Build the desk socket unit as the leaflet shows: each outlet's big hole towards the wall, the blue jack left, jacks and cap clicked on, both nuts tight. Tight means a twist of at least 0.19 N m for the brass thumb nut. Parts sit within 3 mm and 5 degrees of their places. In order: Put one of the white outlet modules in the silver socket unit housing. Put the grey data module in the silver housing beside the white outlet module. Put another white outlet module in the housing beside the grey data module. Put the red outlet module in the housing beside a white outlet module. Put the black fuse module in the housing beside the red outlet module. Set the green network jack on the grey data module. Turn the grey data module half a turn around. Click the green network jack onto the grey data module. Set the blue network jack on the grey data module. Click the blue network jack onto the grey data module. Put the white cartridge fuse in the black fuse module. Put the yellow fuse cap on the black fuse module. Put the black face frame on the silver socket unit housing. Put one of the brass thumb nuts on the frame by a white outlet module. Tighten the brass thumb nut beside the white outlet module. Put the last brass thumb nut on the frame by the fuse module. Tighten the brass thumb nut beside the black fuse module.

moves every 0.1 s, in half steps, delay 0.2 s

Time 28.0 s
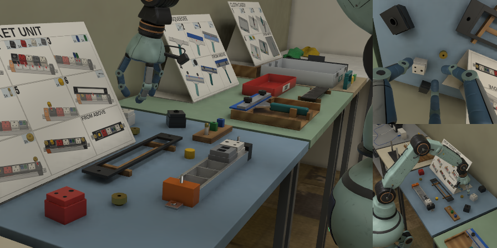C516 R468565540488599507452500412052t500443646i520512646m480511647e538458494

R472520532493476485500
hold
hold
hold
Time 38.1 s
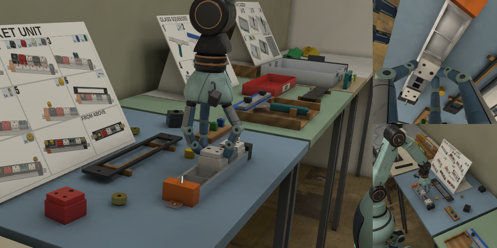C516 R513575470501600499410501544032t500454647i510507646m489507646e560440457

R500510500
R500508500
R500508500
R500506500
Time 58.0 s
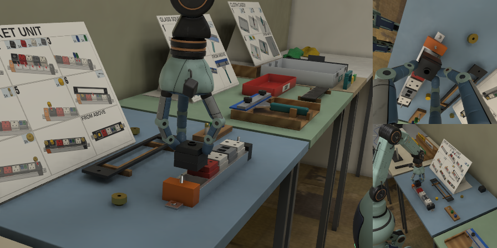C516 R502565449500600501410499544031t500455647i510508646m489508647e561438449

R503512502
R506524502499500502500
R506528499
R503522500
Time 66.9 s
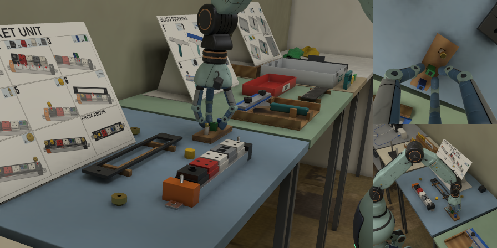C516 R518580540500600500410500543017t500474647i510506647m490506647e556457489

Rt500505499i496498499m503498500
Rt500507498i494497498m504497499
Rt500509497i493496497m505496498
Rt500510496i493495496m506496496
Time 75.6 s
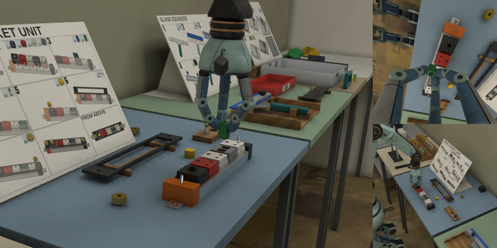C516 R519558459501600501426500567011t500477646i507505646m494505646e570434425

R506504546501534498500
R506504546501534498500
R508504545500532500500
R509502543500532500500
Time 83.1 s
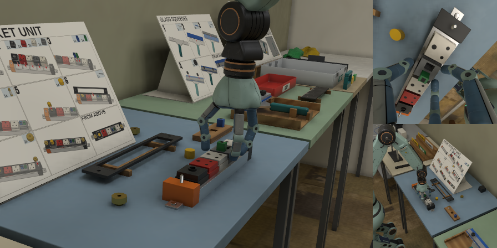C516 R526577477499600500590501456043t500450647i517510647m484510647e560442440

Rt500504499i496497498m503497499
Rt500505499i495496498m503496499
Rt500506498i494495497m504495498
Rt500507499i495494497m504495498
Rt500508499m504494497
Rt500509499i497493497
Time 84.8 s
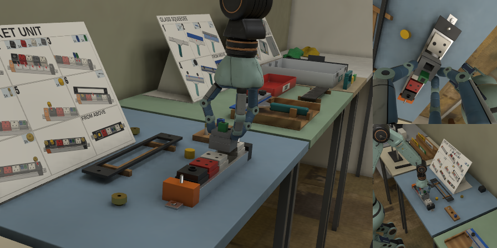C516 R526566477499600500591501459032t500454646i511507646m489507647e566438434

R501498516498410499500
R497500515500408500500
R494498513500406500500
R492498511500408500500
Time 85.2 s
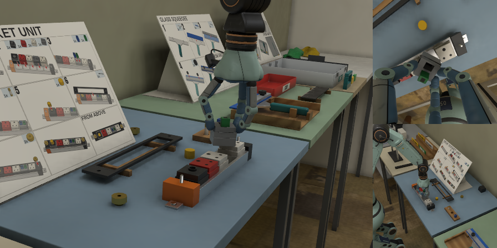C516 R526564480500600499596500528032t500454646i511507646m489507647e566438436

R489500512500408500500
R489500509500410500500
R488500506500408500500
R485500504500406500500
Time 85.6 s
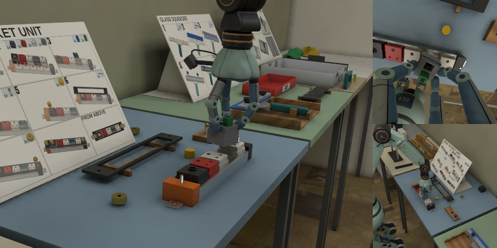C516 R525564482500600499562500578032t500454646i511507646m489507647e564439437

R484500501500408500500
R486500500499408502500
R487500498499408502500
R487500494500410500500
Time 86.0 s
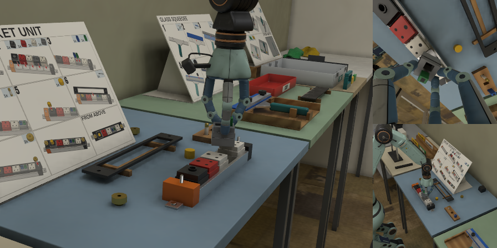C516 R521564483500600500487500599032t500454646i511507646m489507647e563440438

R487500491500408500500
R490500490500414500500
R491500491500424500500
R493500495500454500500
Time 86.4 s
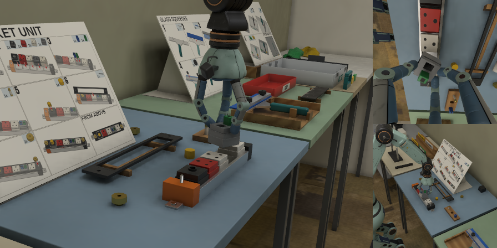C516 R518564482500600500426500568032t500454646i511507646m489507647e562440437

R498500499500484500500
hold
hold
R502514501499500502500
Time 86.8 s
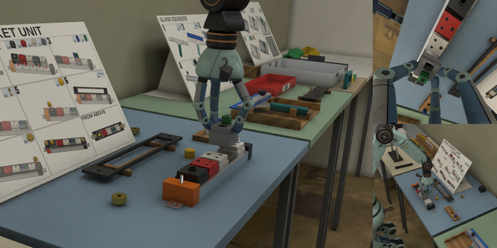C516 R517564481500600500410500544032t500454646i511507646m489507647e562440437

R503528502498500503500
R502530504
R500526503
R500516500
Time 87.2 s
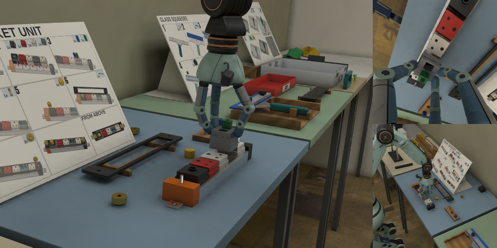C516 R518568481499600499410499544032t500454646i511507646m489507647e560442440

hold
hold
hold
hold
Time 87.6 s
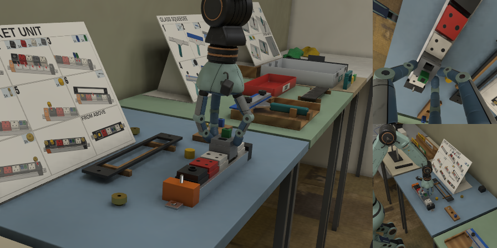C516 R518571481499600499410499544032t500454646i511507646m489507647e559443441

R500502500
R500504500500498500500
R500506500
R500506500
R500504500
R500504500
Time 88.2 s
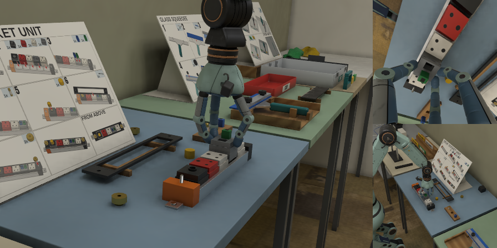C516 R518572481499600499410499543032t500454646i511507646m489507647e558443441

R500504500
R500504500
R500508500
R500510500
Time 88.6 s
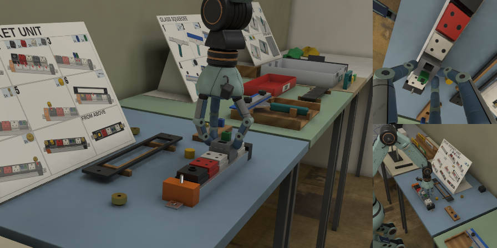C516 R518573481499600499410499543032t500454646i510507646m489507647e558444441

R500508500
R500508500
R500510500
R500510500
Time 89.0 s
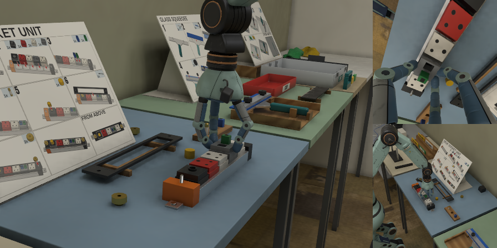C516 R518575481499600499410499543032t500454646i510507646m489507647e557445442

R500510500
R500506500
hold
R500500500
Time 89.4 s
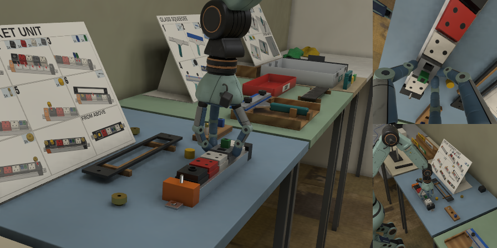C516 R518577482499600499410499543032t500454646i510507646m489507647e556446443

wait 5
Rt500487500i509505500m491505500
Rt500479499i508505499m492505499
Rt500473497i508505499m492505499
Rt500495499i506504500m494504500
Rt500508501i503501501m497501501
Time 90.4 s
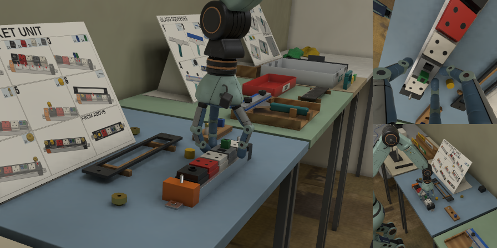C516 R518577482499600499410499543051t500438646i516510645m483510646e556446443

Rt500512501m499500501
Rt500507501i500499501
Rt500504501
hold
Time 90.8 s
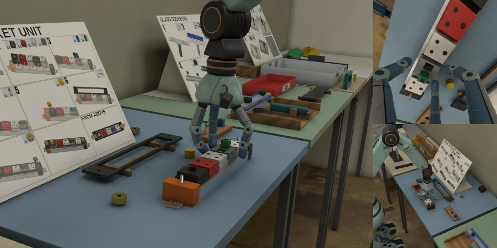C516 R518577482499600499410499543055t500441646i520512646m480512646e556446443

Rt500501500
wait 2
R500482500
R500464500
R501460498
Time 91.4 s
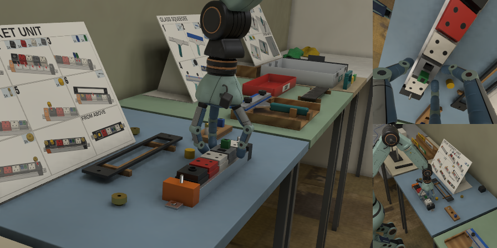C516 R518577481499600499410499543052t500444647i520512646m480512646e556446443

R500466500
R499480502
hold
R500500500
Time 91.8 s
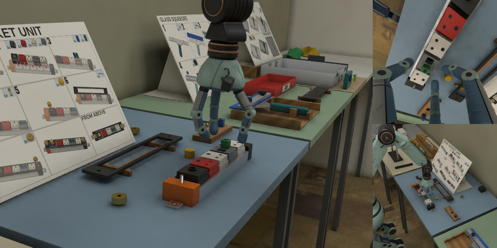C516 R518569481498600499410499543052t500444647i520512646m480512646e560442440

hold
Rt500513500i495497500m505497500
Rt500522500
hold
hold
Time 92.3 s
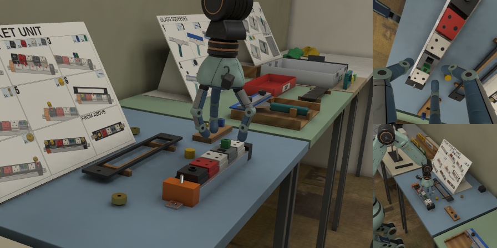C516 R518568481499600499410499543044t500452647i518510647m482511646e560442439

hold
hold
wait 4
R492500514
R485502524501500498500
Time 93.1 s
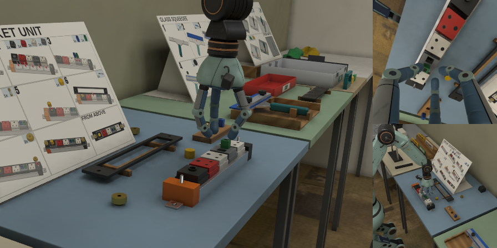C516 R518568481499600499410499543030t500466647i515509646m485509646e560442439

R487506518
R494510508501500498500
R498514503
R499514502
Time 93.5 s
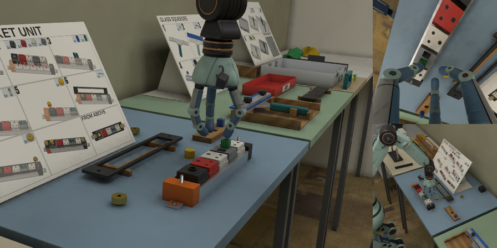C516 R515569485500600500410500543030t500466647i515509646m485509646e558444442

R500516500
R500520500t500499501
Rt500498502
R500510500t500497503
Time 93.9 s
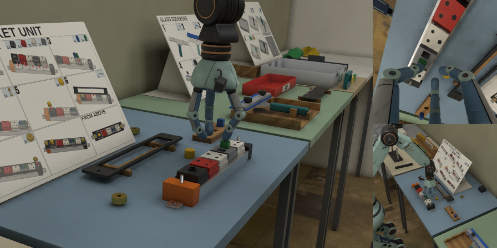C516 R515571485500600500410501543029t500467646i515509646m485509646e557445443

R500490500t500497503
R500476500
R500478500t500500499
Rt500502498
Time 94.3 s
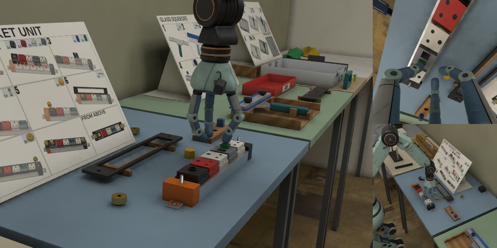C516 R515571485501600500410501543031t500465648i515509646m485509646e557445443

hold
hold
R504492522510500510500
R508486547521500519500
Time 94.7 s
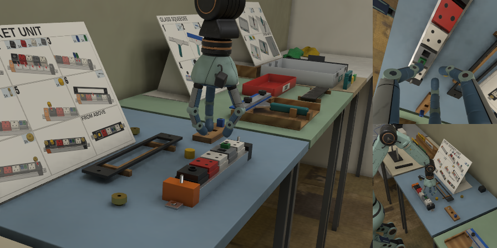C516 R515568485500600500410500543030t500466647i515509646m485509646e558444441

R515488576529502525500
R516492602535502527500
R517496618529500521500
R518498623520500509500
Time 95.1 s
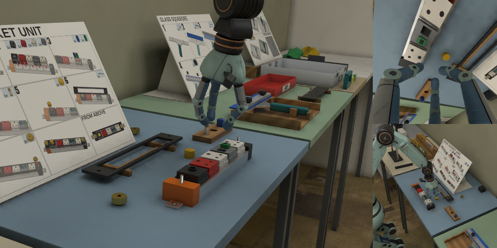C516 R517566502482596520412476541030t500466647i515509646m485509646e563441442

R517502622508502499500
R515506621496502492500
R513512620480502483500
R512518614468502475500
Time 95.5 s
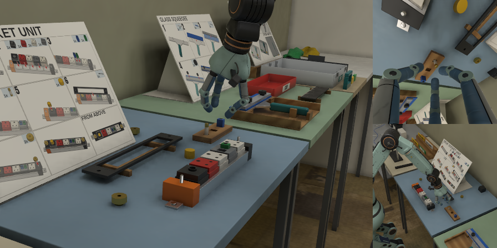C516 R521566529481595525413472540030t500466647i515509646m485509646e562449455

R510526593468500475500
R508528565472500480500
R504518532484502488500
R502508511
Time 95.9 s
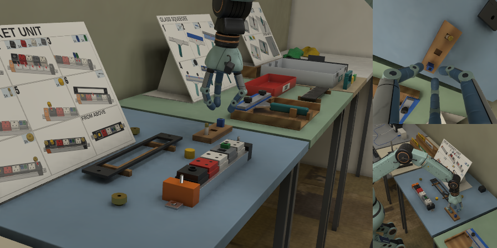C516 R523571549498600502410498544030t500466647i515509646m485509646e557470476

hold
hold
R496516502502498501500
R496532502502496501500
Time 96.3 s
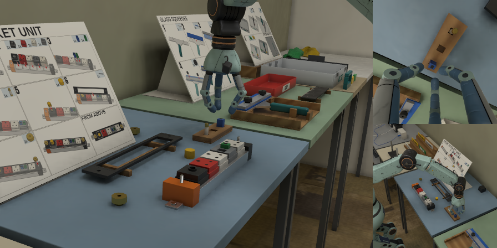C516 R523572550500600500411500545030t500466647i515509646m485509646e557473478

R499536502
R499530502
R498518499
hold
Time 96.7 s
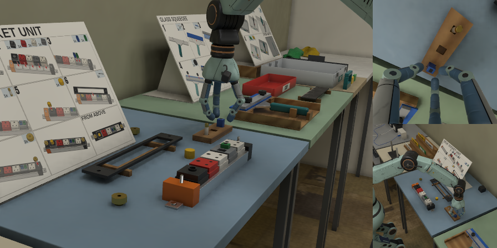C516 R523579550500600501410499543030t500466647i515509646m485509646e556476479

R500500500
hold
Rt500510499i492495500m508495500
Rt500511499
Rt500509500i493496500
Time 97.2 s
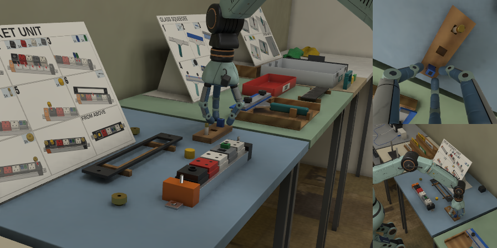C516 R523580550500600501410499543030t500466647i515509646m485509646e556477480

hold
Rt500505500i496498499m503498500
Rt500507500i494496498m504497500
Rt500508498i494495497m505496499
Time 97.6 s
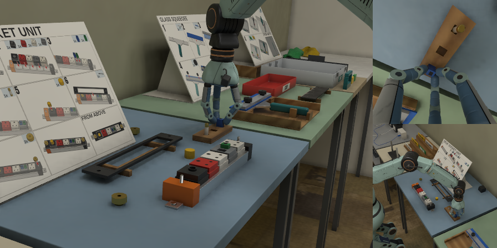C516 R523580550500600501410499543014t500475647i508505647m491505647e556477480

Rt500509497i494494496m506496497
Rt500510495i494494495m507495496
Rt500510493i494493494m507495494
hold
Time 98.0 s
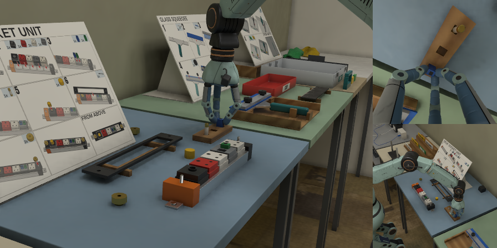C516 R523580550500600501410499543011t500476648i507505647m493505648e556477480

hold
hold
R500484500
R499466494502500501500
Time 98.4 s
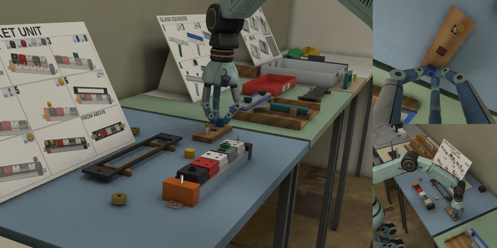C516 R523580550500600501410499543011t500477645i507505646m493505646e556477480

R500454476510500507500
R499450453520500514500
R496440426528500520500
R495436406533500523500
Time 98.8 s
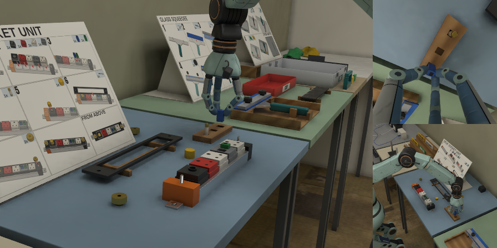C516 R523571545494599509410491543011t500477645i507505646m493505646e558465472

R496448392526500518500
R496466387515500513500
R493482385504498508500
R493494382493498503500
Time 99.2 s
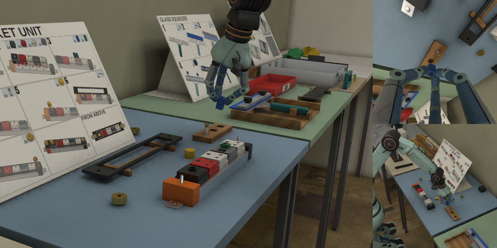C516 R521559523480594528413470539011t500477645i507505646m493505646e565443448

R492504384486500495500
R490510385481500489500
R490516390472500480500
R490524397465500473500
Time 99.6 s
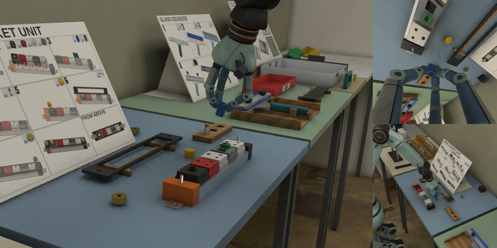C516 R520559500480595523413472540011t500477645i507505646m493505646e568438437

R491528423471500475500
R495530452481500482500
R497520476488500489500
hold
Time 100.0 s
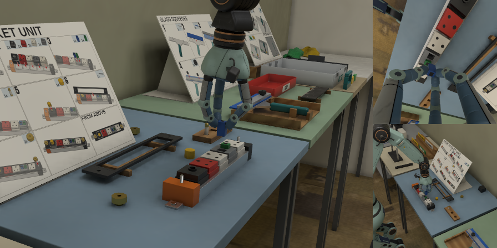C516 R519565479498600503410497544011t500477645i507505646m493505646e563439435

hold
R502500501499500502500
hold
hold
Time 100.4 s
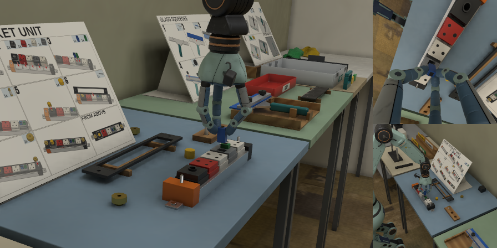C516 R519566478500600501410500544011t500477645i507505646m493505646e562440436

R500504500504506505500
R503508500509512509500
R506512499509510509500
R504514498505506506500
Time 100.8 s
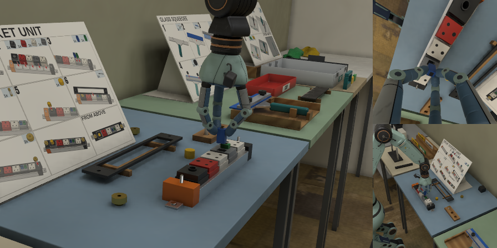C516 R519567478496600503412495548011t500477645i507505646m493505646e563439435

hold
R500504500
hold
hold
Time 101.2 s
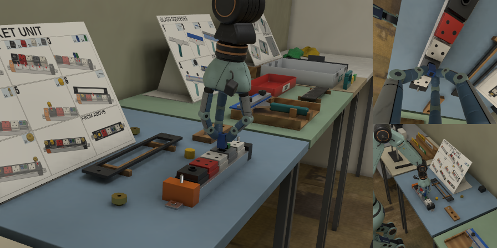C516 R519569478494600506414491550011t500477645i507505646m493505646e563439435

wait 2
R500504500500502503500
R500508500
R500508500500500500500
R500508500
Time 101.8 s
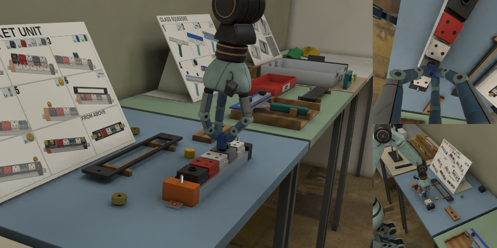C516 R519569478493600506414491550011t500477645i507505646m493505646e563439435

R500510500
R500510500
R500510500
R500512500
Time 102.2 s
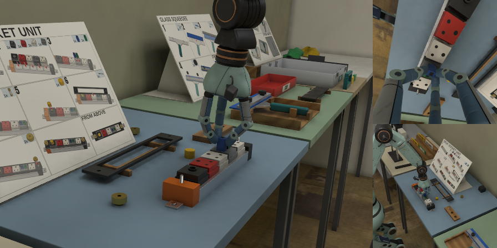C516 R519571478493600506414491550011t500477645i507505646m493505646e562440436

R500512500t500500502i500499501m499498501
R500510500t500500504m499497501
Rt500502504i499498501m499496501
R500500500t500504502i498496500m499494500
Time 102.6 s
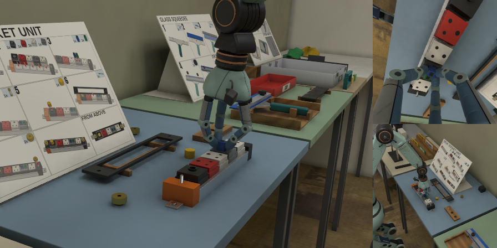C516 R519573478493600506414491550012t500476646i508505647m493505647e561441438

Rt500504500i497495499m500493499
Rt500504497i497494497m501491497
hold
hold
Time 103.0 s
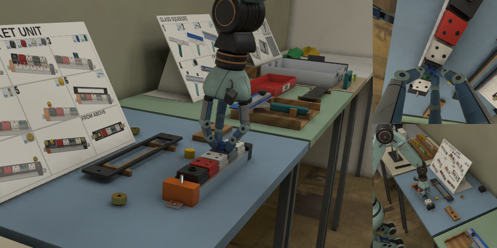C516 R519573478493600506414491550012t500476649i507505648m492505648e561441437

Rt500503498i500500499m501500499
Rt500492499i507504500m493504500
Rt500485499i508505500m492504500
Rt500484498i509504499m491503499
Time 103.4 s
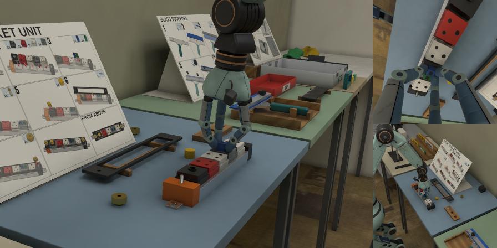C516 R519573478493600506414491550013t500475648i508505647m493505647e561441437

Rt500485499i505502500m493503500
Rt500499500i501500500m498501500
R500500500t500506501m501500500
Rt500508501
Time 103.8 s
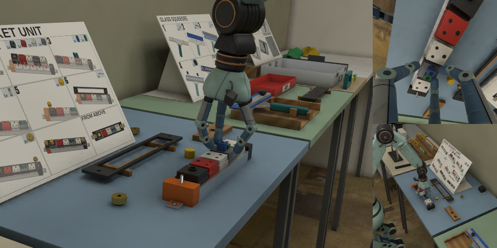C516 R519573478493600506414491550038t500457646i516509647m483509646e561441438

Rt500505500i499500500
Rt500503500
hold
hold
hold
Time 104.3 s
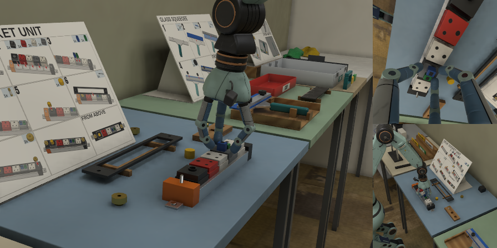C516 R519573478493600506414491550030t500466647i515508647m485508646e561441438

R500484500
R496468502498500499500
R482474512495500494500
R469490520491500489500
R471504516493500490500
